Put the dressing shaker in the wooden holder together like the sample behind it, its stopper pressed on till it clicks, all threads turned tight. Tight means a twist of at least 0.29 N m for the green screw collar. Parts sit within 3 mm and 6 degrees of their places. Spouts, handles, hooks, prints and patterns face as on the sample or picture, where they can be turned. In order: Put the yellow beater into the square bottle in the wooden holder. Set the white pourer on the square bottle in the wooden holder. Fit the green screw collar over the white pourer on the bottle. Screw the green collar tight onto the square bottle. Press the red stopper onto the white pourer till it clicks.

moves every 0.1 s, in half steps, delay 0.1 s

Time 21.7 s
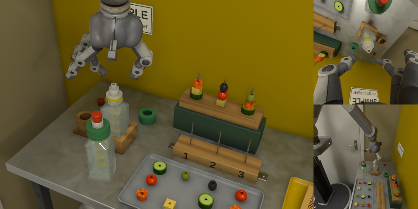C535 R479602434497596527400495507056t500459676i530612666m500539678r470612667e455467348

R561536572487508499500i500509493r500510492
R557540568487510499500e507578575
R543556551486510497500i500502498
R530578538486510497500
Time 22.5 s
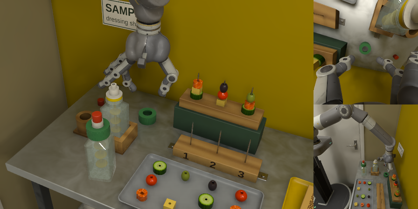C535 R496631453499600506402498521061t500457676i530622659m500541677r470624657e459502376

R500566503493506499500
R501542501496504499500i500502498
R500520500
hold
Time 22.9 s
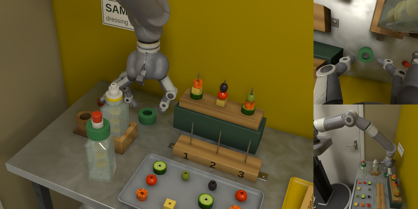C535 R496643454500600500403500526061t500457676i530625657m500541677r470624657e459516382

hold
hold
hold
R500512500
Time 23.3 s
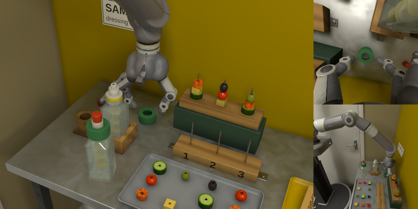C535 R496644453500600500403500526061t500457676i530625656m500541677r470624657e459517382

R501524499
R501528499t500504500i500498502m500494500r500499501
R500524500t500503500i500499500m500497500r500501500
R499516499t500511500m500490500
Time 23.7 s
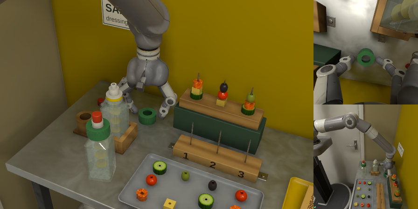C535 R496649453500600500403500525057t500458676i530624657m500539678r470624657e459520383

Rt500503500i500500499m500496500r500499500
R500500500t500509498i500497503m500486497r500496503
Rt500514496m500477493r500494505
Rt500517495i500493506m500475492r500494505
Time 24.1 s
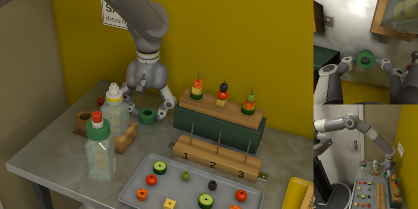C535 R496650453500600500403500525047t500463675i530623658m500533677r470618663e459521383

Rt500518496i500492506m500475493r500495504
Ri500492506r500495503
Ri500492505r500495503
R500496500t500518495i500492505m500471490r500497502
